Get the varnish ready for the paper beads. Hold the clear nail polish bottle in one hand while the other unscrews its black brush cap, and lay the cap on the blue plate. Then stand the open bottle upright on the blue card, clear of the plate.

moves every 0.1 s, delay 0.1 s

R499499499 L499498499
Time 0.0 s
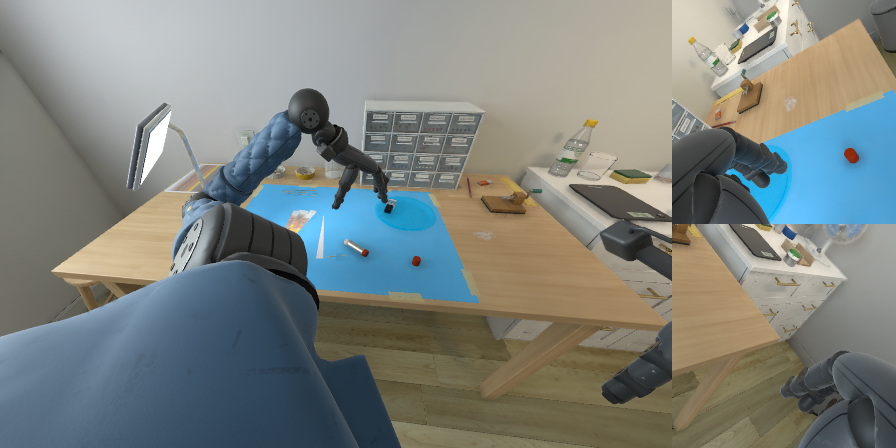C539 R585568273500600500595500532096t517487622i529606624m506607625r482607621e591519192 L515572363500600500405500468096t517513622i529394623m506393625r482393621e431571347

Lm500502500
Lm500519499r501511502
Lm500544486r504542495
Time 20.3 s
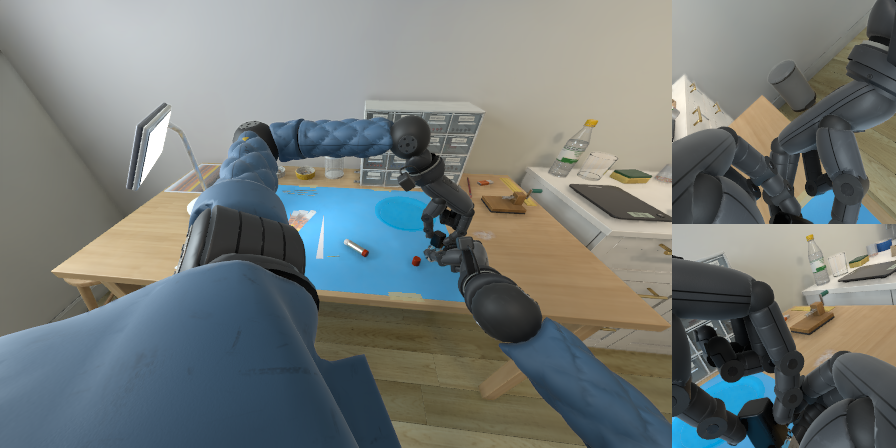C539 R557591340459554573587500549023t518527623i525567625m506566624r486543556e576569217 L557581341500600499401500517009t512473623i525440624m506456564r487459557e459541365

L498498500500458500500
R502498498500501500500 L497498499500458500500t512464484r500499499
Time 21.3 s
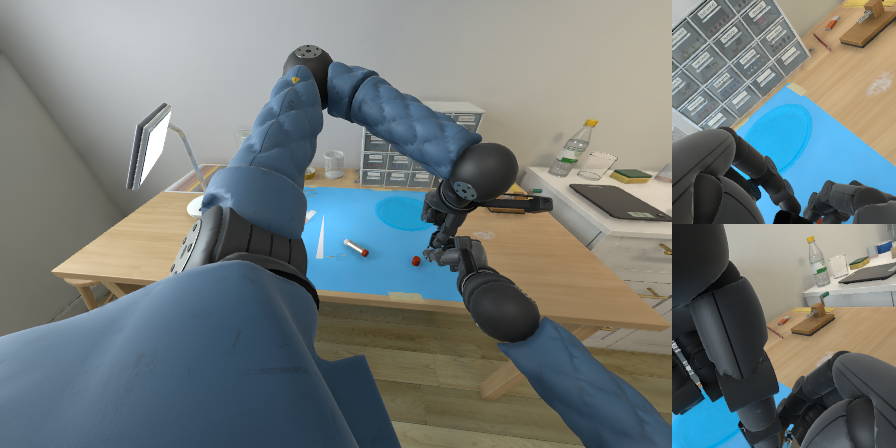C539 R557590340459554574587499549023t515526624i525565624m506566624r486543556e576569218 L556581341500600500489500401009t513473622i525440624m506455563r486457556e491511359

L498498498501482500500
L498498498500491500500
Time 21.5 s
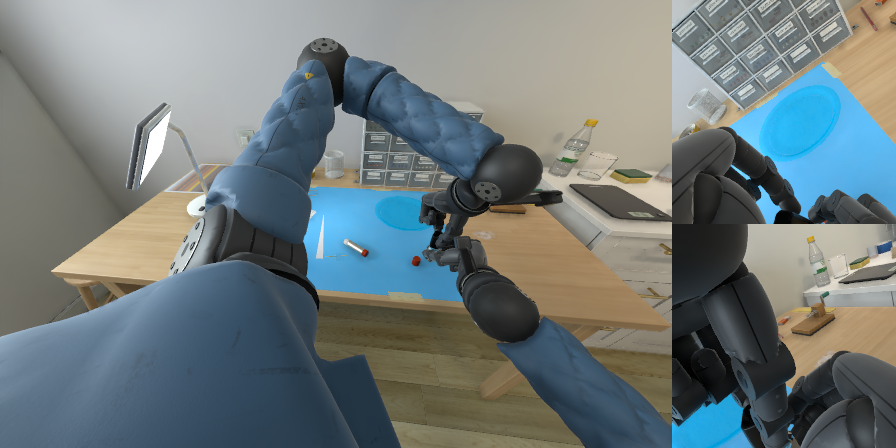C539 R557590340459554574587499549023t515526624i525565624m506566624r486543556e576569218 L555581341500600500511500401009t515473623i525439624m506455563r486457556e496509357

hold
hold
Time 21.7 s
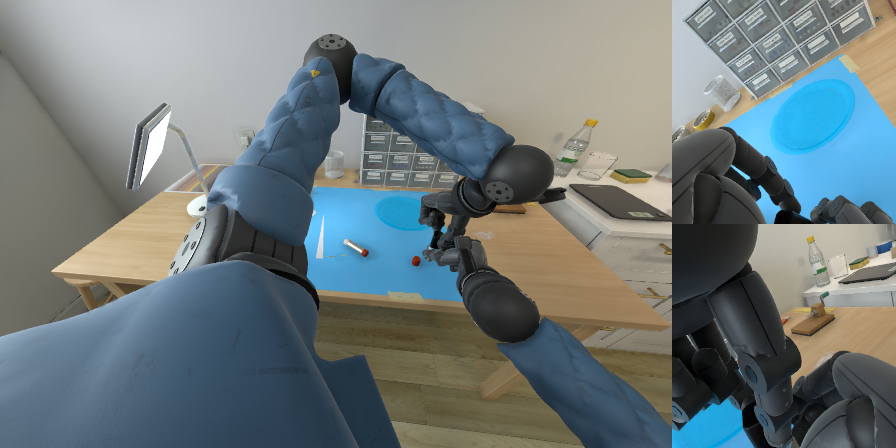C539 R557590340459554574587499549023t516526624i525565624m506566624r486543556e576569218 L555581341500600500519500402009t515473623i525439624m506455563r486457556e498509356

L499498498500500500500t508474491i498528486
Lt502492498i499509497
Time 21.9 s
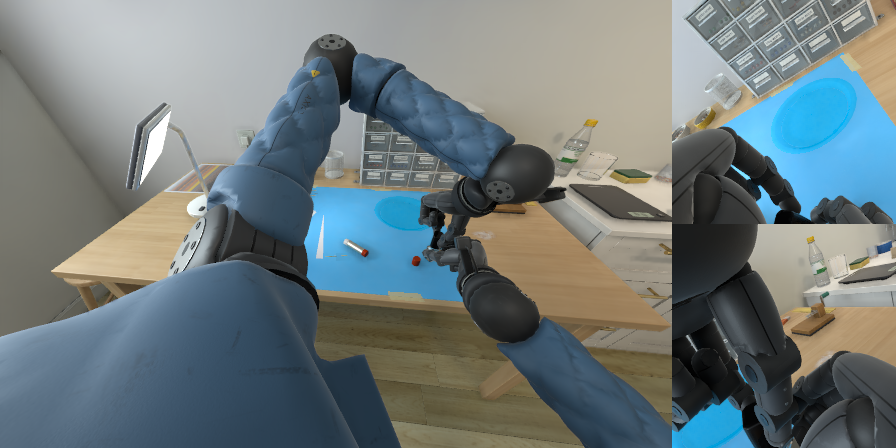C539 R557590340459554574587499549023t516526624i525565624m506565624r486543556e576569218 L555581341500600500519500402009t515473623i525439624m506455563r486457556e498509356

Lt500501500i500499500
Lt499501500
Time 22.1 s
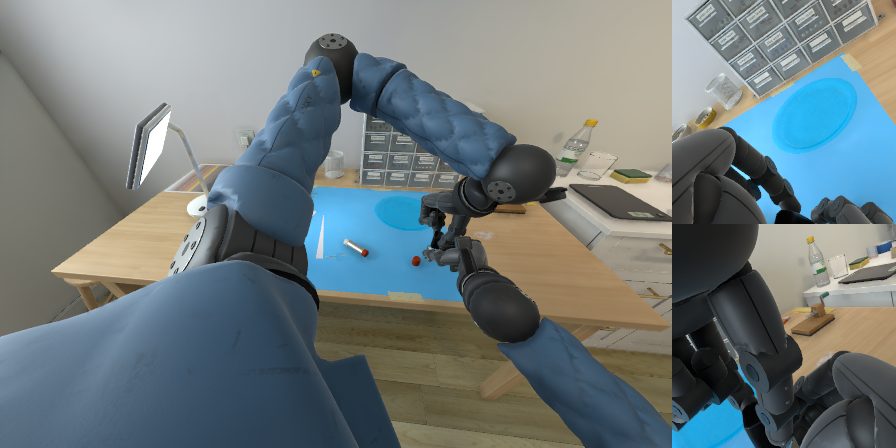C539 R557590340459554574587499549023t516526624i525565624m506565624r486543556e576569217 L555580341500600500520500402010t516474623i525438625m506455563r486457556e499508356

Lt499502500i500500499
L499498499500502500500t499503500i500500499
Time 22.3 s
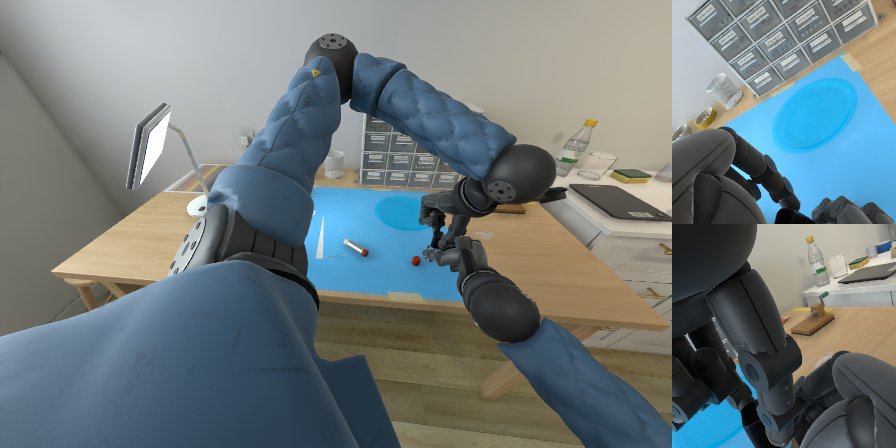C539 R557590340459554574587500549023t516526624i525565624m506565624r486543556e576569217 L555580341500600500520500402013t516475623i525436625m506455563r486457556e499508356

L499498499500509500500t500506500i501495499m500501502r500501502
L500498499499518499500t501507501i501490500m500500506r500501505
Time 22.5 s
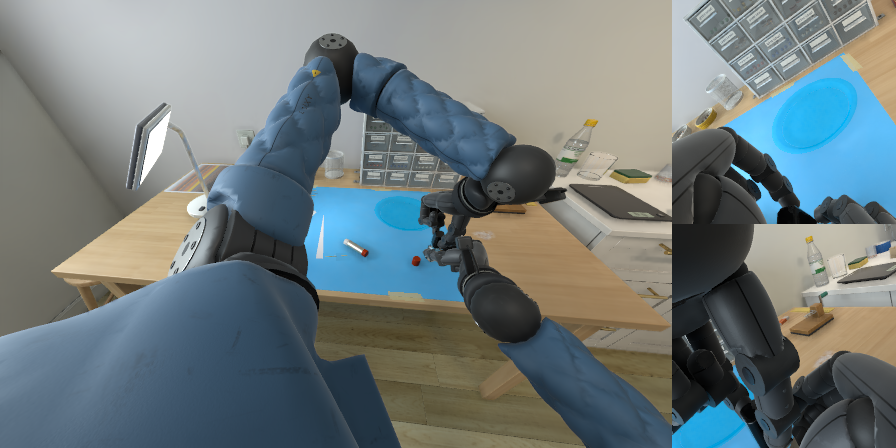C539 R557590340460554574588500548023t517526624i525566624m506565624r486543556e576569217 L555580341499600501519501402014t515476623i525435625m506455563r486457556e498508356

L500498500499527499500t501505501i501489500m500499507r500500506
L500498500500534500500i501494500m500500506r500501505e469518515
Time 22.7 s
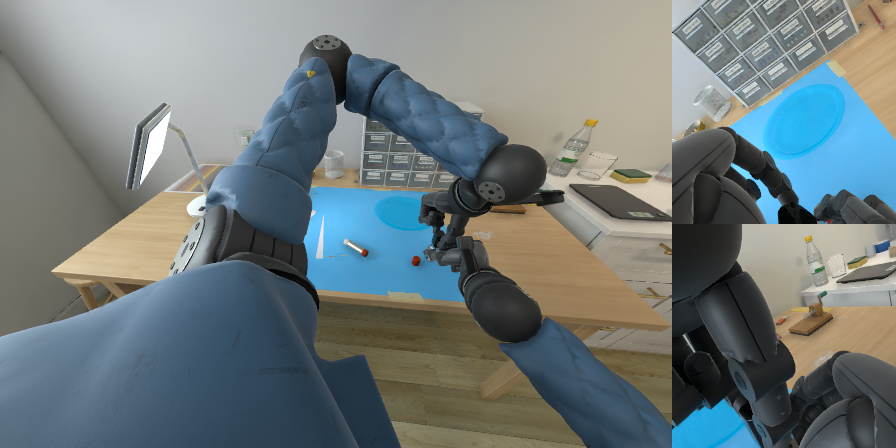C539 R557590340459554574588500548023t518526624i525566624m506565624r486543556e576569217 L555580341500600500506500400020t516480623i526431624m506456565r487458558e495509357

L500499500500541500500i500499500m500500505r500501505
L500499500500545500500m500501504r500501504
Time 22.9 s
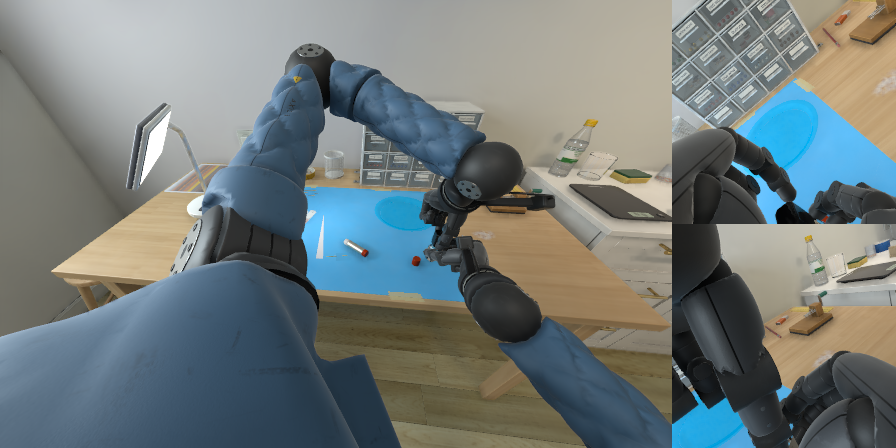C539 R557590340460554574588500548023t518526624i525566624m506565624r486543556e576569218 L555580341500600500480500402026t516482624i526424625m506455570r487458562e488513360

L500499500500545500500m500500503r500501503
L501498500500544500500t501499500m500500502
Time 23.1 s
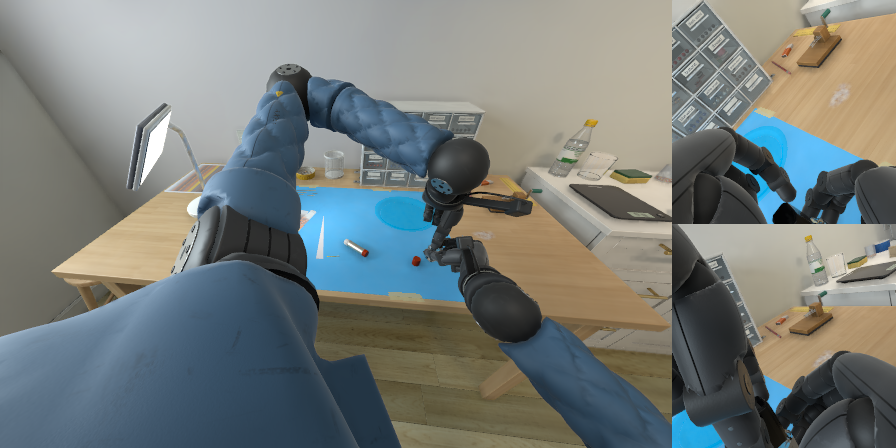C539 R557591340459554574588500548023t518526624i525566624m506565624r486543556e576569217 L556581342500600500449499414025t516482624i526425625m506456573r487459565e478520364

L501498499500544499500r500500501
L500499499500543499500r500500501
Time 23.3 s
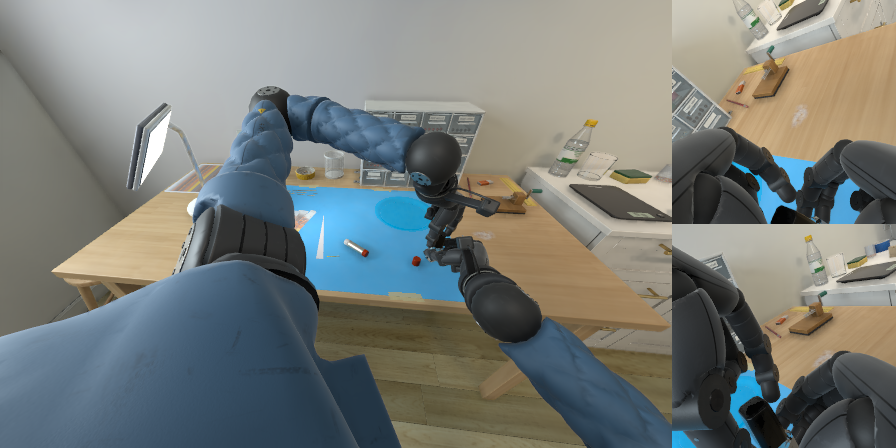C539 R558591340459554574588500548023t518526624i525566624m506565624r486543556e576569217 L556581342499600500423499436025t516482624i526425625m506456574r487460566e469528365

L500499500501542500500
Rm500482492 L501499499501542500500
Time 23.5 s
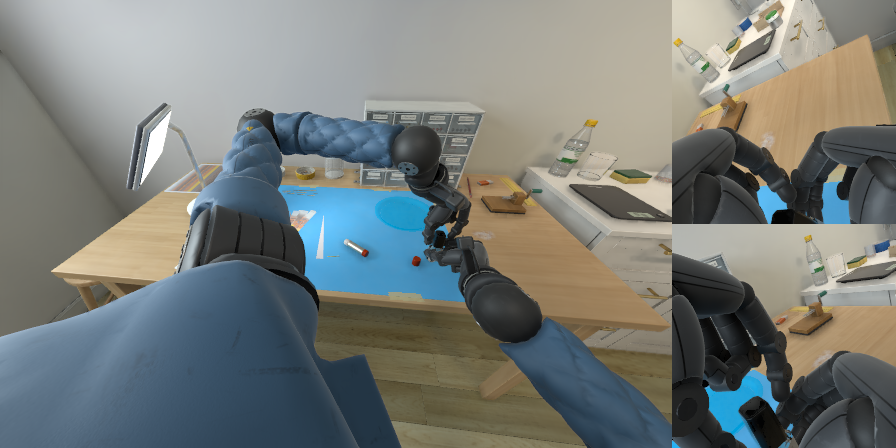C539 R558591340460554574588500548023t518526624i525566624m506565624r486543556e576569217 L557581342500600499407500464024t517482624i526426625m506456575r487460566e462537365

L501498498500541500500
L500498498500541500500
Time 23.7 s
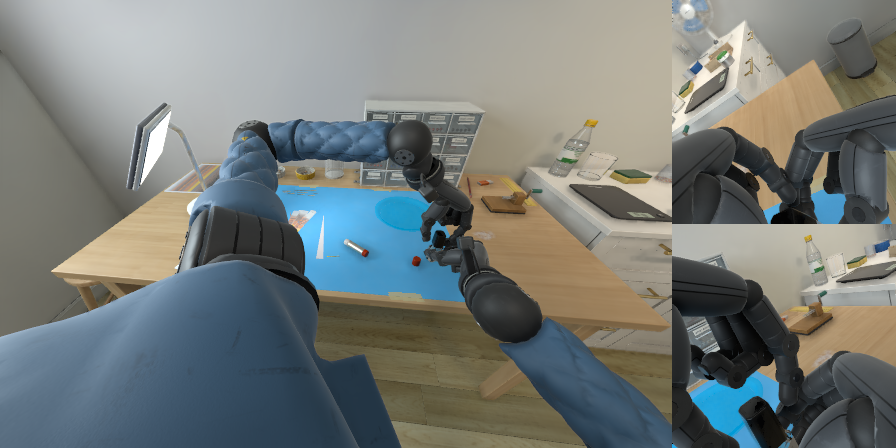C539 R558591340459554574588500548023t518526624i525566624m506565624r486543556e576569217 L557581342500600500400500495024t517482624i526426625m506456575r487460567e459541365

L500498498501541500500
L500499498501541500500e518480503
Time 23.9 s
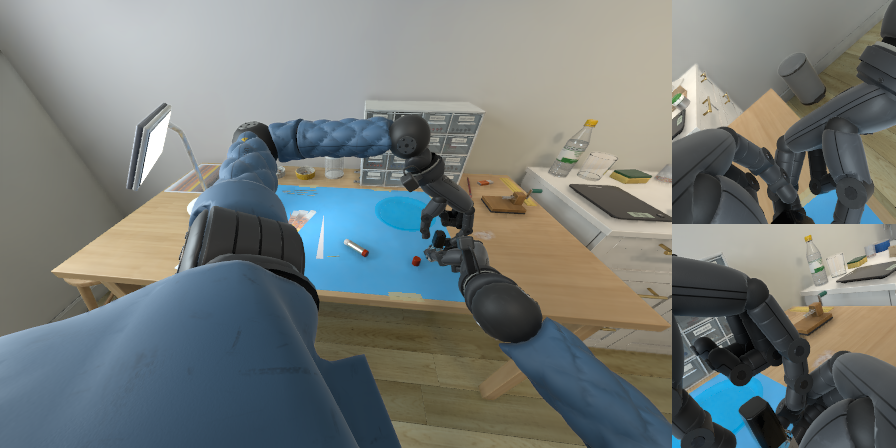C539 R558591340459554574588500548023t518526624i525566624m506565624r486543556e576569217 L557580341500600499403500525024t517482624i526426625m506456575r487460567e459540365

L500499498500541500500
L500499497500543500500
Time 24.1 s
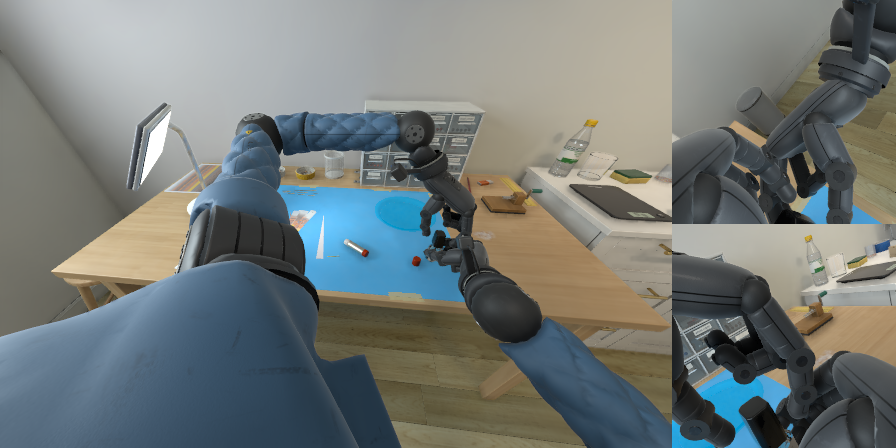C539 R557590340459554574588500548023t518526624i525566624m506565624r486543556e576569217 L557580341500600500415499553024t517482624i526426625m506456575r487460567e463536365

L500498497500545499500
L499498496500546500500
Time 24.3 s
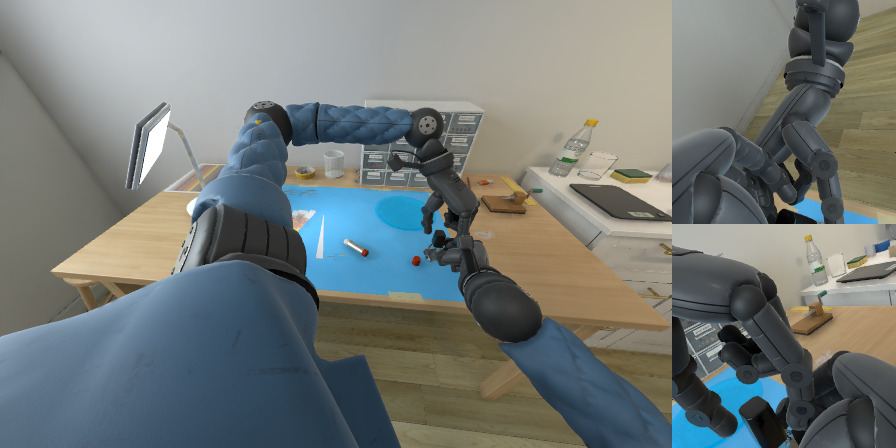C539 R557590340459554574588500548023t518526624i525566624m506565624r486543556e576569217 L557580341500600500436499577024t517482624i526426625m506456575r487460567e469530365

L499498496500547500500
L499498496500547500500
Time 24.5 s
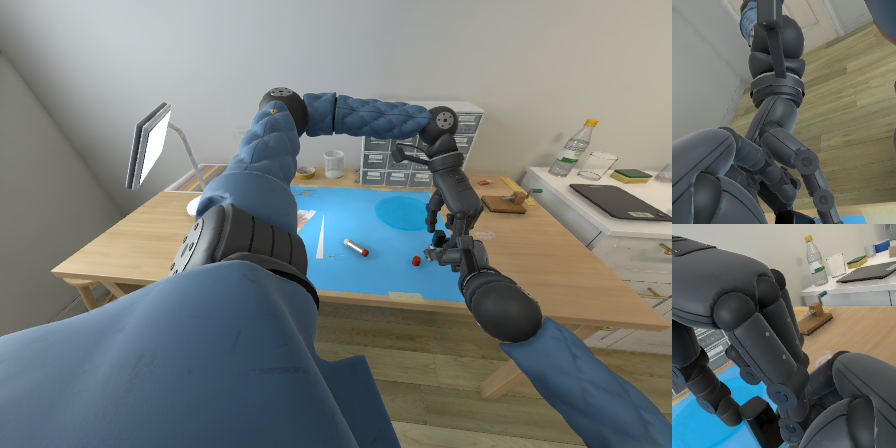C539 R557590340460554574588500548023t518526624i525566624m506565624r486543556e576569217 L557580341500600500466500594024t517482624i526426625m506456575r487460567e477525365

L499498497500547500500
L498498497500547500500
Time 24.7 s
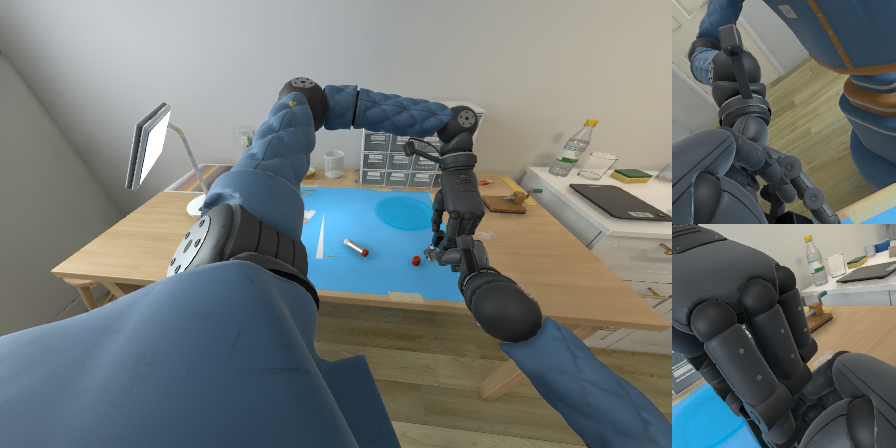C539 R557590340460554574588500548023t518526624i525566624m506565624r486543556e576569217 L557580340500600500502500600024t517482624i526426625m506456575r487460567e487522364

L498499497500547500500
L498499498500546500500
